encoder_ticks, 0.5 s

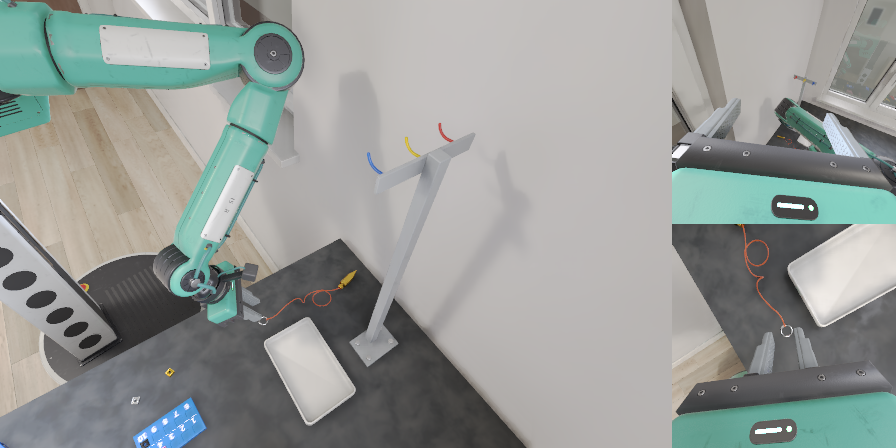R joints 88 28 141 123 146 74 -144, 241 -589 65, 42 -23 -88, -50 -87 -1, 27. L joints 96 10 -39 122 -109 73 41, 360 -121 765, 29 -93 -22, -96 -29 -5, 110. Torso joints 758. Camera 93 -923 756, 49 43 -76, 72 -69 8
3048,2365,3656,3448,3705,2885,405,27,3143,2162,1604,3437,811,2878,2516,110,758

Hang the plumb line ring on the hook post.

2966,2331,3693,3368,3753,2869,459,27,3145,2161,1605,3436,812,2878,2516,110,757
